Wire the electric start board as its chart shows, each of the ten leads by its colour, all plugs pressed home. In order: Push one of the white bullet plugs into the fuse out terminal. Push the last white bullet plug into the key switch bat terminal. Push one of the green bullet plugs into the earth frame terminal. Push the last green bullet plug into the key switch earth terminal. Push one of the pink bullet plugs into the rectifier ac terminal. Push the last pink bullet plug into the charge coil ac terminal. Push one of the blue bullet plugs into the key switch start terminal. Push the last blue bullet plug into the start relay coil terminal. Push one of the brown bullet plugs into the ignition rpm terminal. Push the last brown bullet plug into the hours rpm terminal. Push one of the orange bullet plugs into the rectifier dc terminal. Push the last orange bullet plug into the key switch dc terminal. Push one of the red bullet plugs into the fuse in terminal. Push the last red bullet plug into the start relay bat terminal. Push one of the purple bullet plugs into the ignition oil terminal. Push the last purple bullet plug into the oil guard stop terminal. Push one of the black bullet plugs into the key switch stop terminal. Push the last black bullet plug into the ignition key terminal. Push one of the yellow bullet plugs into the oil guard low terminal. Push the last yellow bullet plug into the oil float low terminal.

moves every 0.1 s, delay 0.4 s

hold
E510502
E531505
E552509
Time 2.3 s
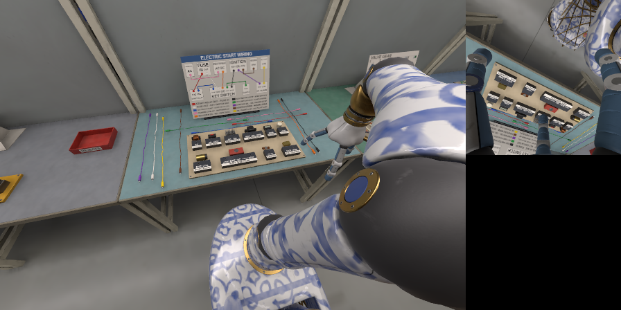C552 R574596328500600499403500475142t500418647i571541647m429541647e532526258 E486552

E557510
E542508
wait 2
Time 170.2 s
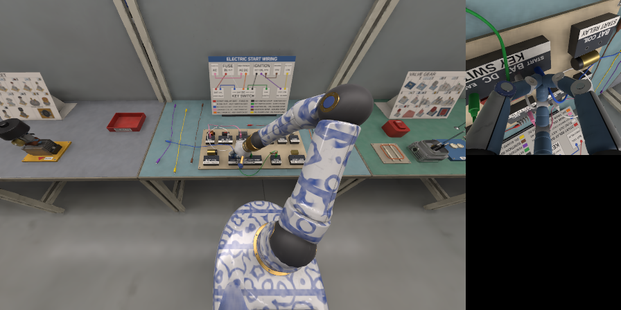C555 R499669374460586532433449554000t500490647i508501644m494502644e557549319 E500555

Ri500501503m499501502
Ri497500502m502500502
Ri497500502
hold
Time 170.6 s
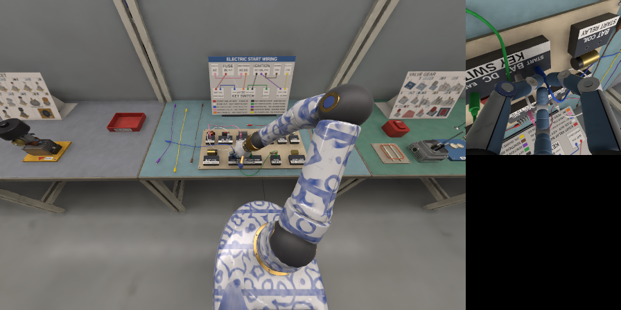C555 R499669374460586532433449554010t500492647i515506643m486506644e557549319 E500555

Ri499500501
hold
Ri499500500
hold
hold
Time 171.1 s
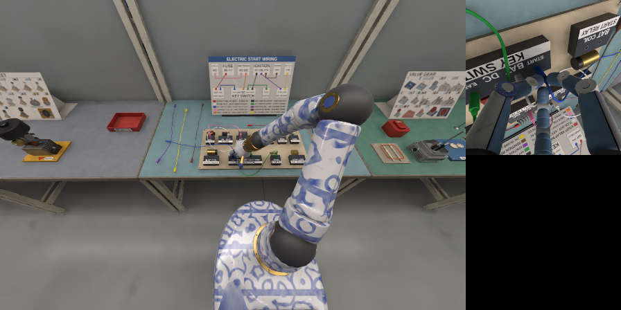C555 R499669374460586532433449554008t500492647i512507647m488507646e557549319 E500555

R501497499
R502492498
R503484497
R501478496500501501500
R489475498499509501500
R476477502499518502500
R468483505498526505500e489495496
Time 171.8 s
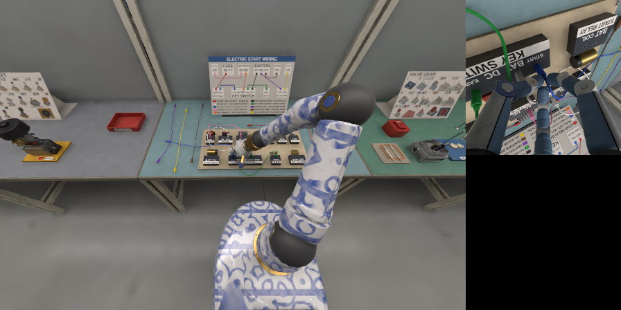C555 R500664373460586533434448554008t500492647i512507647m488507646e554545316 E500555

R470490505497532507500e506506508
R473492506496534511500e511512514
R474493505495533514500e508513514
R475493506492531517500e504511513
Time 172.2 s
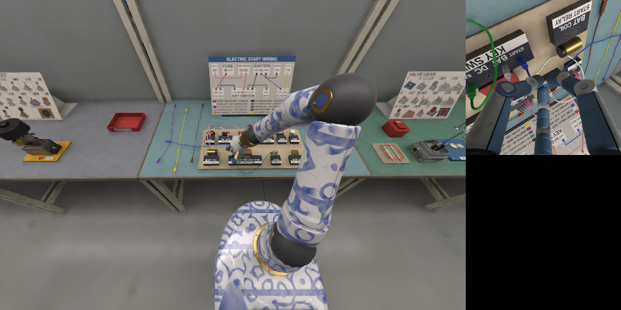C555 R491656374466585541455447572008t500492647i512507647m488506646e545539310 E500555

R477493506488528520500
R479494506483523522500
R480495506479518524500e522519515
R482495507479513522500e540535523
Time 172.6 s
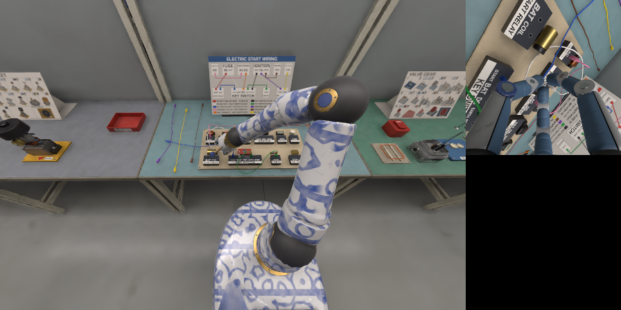C555 R480653377470583547505452588007t500492647i512507647m488506646e548543315 E500555

R485495507481509520500
R488496505485505515500
R491497502490503509500
R495499501
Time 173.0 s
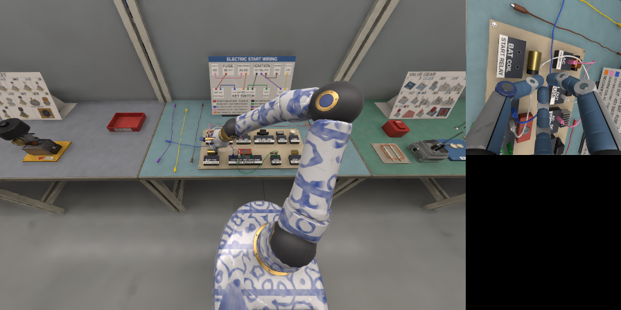C555 R471651378455583532539487591007t500492647i512507647m488506646e556552322 E500555

R498500500499500502500
hold
hold
hold
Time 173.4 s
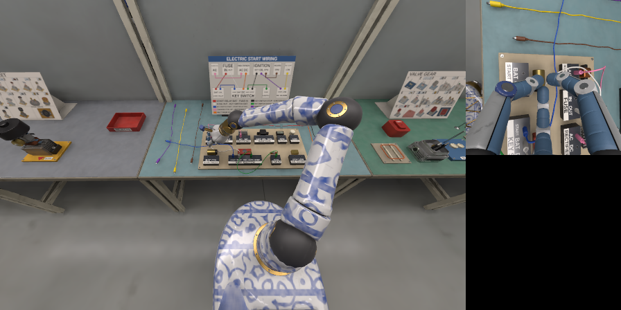C555 R468650379447581523544503590007t500492647i512507647m488506646e565563328 E500555

B505503500
B515509500
B524515500
R499501502 B531519500
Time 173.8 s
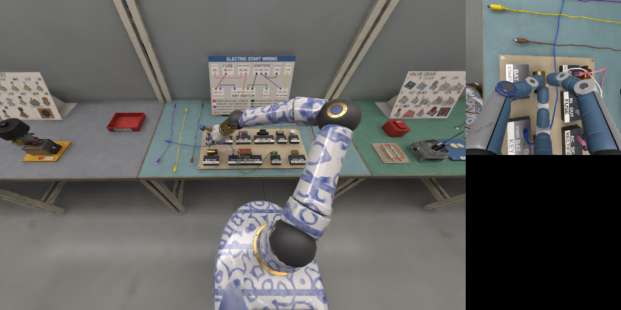C555 R467650379446581523543503590007t500492647i512507647m488506646e565564328 E500555

B534521500
B533520500
B528517500
B522513500
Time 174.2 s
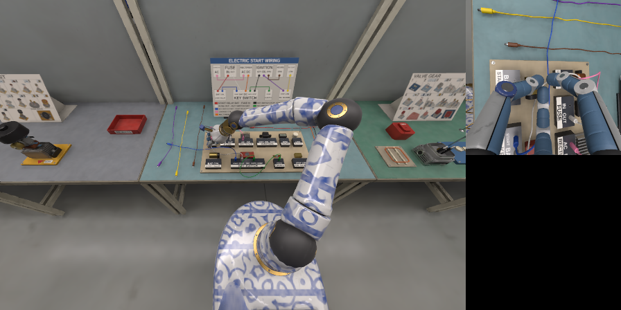C555 R467650379446581523543503590007t500492647i512507647m488506646e566564326 E500555

B511507500
hold
hold
hold
